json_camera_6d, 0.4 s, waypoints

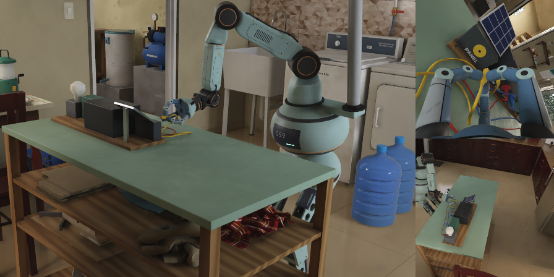R -170 -82 2004, -71 36 -61, -67 -61 42, 8, tips 0 -12 132, 10 6 130, -11 6 132. Base. Camera 565, 3 -96 -28
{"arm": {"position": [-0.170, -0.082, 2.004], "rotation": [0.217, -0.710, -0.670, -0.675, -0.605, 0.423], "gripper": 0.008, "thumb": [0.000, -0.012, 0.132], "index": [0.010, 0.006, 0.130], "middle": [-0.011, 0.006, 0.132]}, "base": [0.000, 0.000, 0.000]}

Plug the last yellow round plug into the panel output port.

{"arm": {"position": [-0.176, -0.052, 1.975], "rotation": [0.297, -0.692, -0.658, -0.652, -0.650, 0.391], "gripper": 0.000, "thumb": [0.000, -0.003, 0.126], "index": [0.004, 0.002, 0.126], "middle": [0.000, -0.002, 0.123]}, "base": [0.000, 0.000, 0.000]}
